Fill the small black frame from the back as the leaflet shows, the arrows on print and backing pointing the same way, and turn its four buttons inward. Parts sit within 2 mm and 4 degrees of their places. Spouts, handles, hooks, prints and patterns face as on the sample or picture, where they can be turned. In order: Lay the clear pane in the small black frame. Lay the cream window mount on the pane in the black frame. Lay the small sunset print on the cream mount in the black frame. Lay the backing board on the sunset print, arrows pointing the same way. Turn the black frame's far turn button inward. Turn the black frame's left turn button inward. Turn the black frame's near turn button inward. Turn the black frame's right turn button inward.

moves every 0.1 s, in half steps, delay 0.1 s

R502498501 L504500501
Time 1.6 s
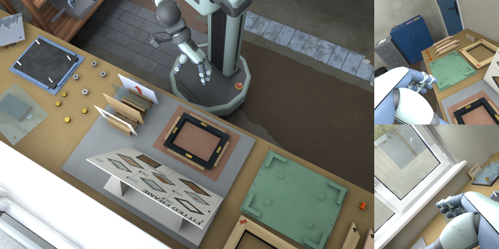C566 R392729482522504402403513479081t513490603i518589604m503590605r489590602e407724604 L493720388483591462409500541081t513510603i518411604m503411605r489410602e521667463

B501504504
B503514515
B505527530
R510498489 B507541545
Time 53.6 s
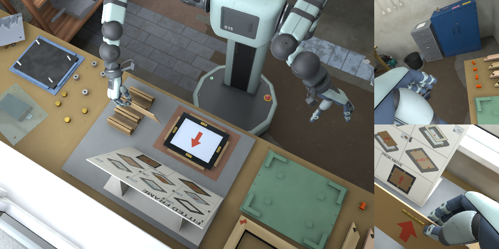C566 R434769392541591492450515415000t513535604i520546605m505546605r492534549e438691483 L593720349501591458400500498081t513510603i518411604m503411605r489410602e586667429

R599502460512500491500
R599502458512500491500r500501499
R599504458513500492500
R599508458513502492500
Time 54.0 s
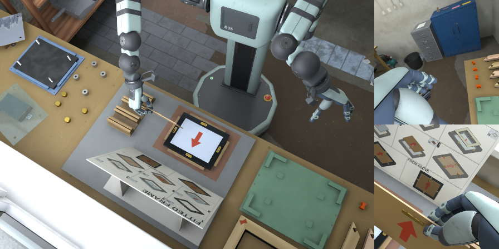C566 R455769384546589500451526417000t513535604i520546605m505546605r492535548e445689470 L593720349501591458400500498081t513510603i518411604m503411605r489410602e586667429

R599512460512502491500
R597512460512500491500
R590512461512500491500
R581512467511500493500
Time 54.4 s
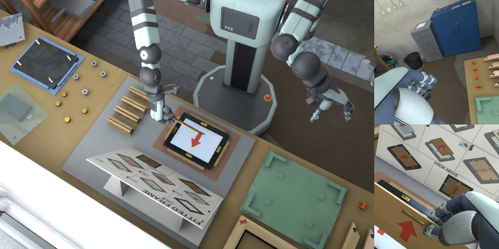C566 R473772376550586507452535420000t513535604i520546605m505546605r492536547e454689457 L593720349501591458400500498081t513510603i518411604m503411605r489410602e586667429

R566510474508502494500
R549506481506500496500
R527502490
hold
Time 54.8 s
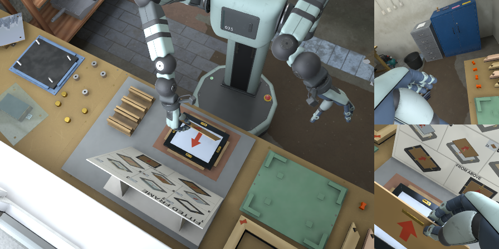C566 R488774370554583513453542422000t513535604i520546605m505546605r492536547e461691447 L594720349500591458400500498081t513510603i518411604m503411605r489410602e586667429

hold
hold
hold
hold
R499500502
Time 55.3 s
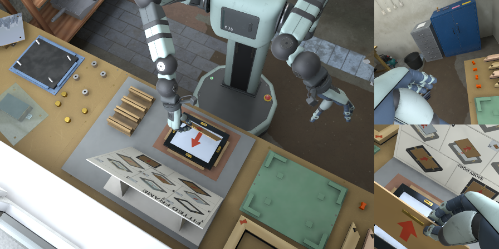C566 R488774370554583513453542422000t513535604i520546605m505546605r492536547e462692447 L594720349500591458400500498081t513510603i518411604m503411605r489410602e586667429

R497500501
hold
hold
hold
R503506510501498504500
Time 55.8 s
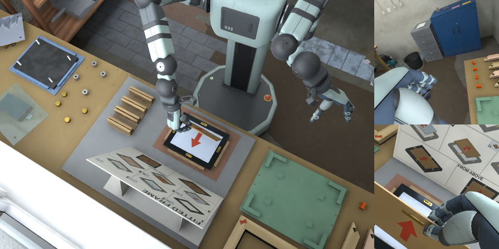C566 R488775369554583513453542422000t513535604i520546605m505546605r492536547e462692447 L594720349500591458400500498081t513510603i518411604m503411605r489410602e586667429

R505514515500494506500
R507518517499492508500
R505520515500494506500
R506516508
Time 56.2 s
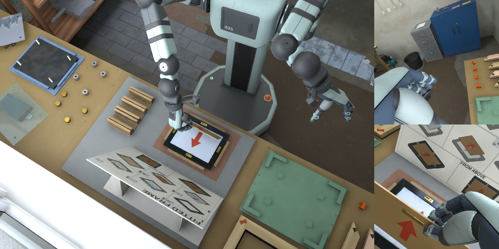C566 R489778372550586515455540421000t513535604i520546605m505546605r492536547e463691446 L594720349500591458400500498081t513510603i518411604m503411605r489410602e586667429

R502514505
R503508503499500497500
R503504503497502497500
R502502505496502494500
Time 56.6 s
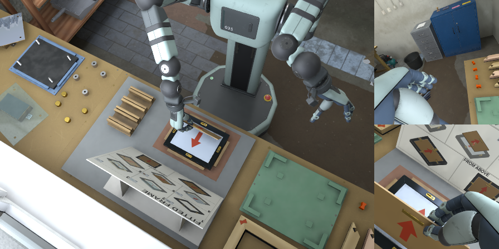C566 R489780372549586515455540420000t513535604i520546605m505546605r492536547e463692445 L594720349500591458400500498081t513510603i518411604m503411605r489410602e586667429

R500502506496502494500
R497504508498502495500
R497504508498500495500
R499502508
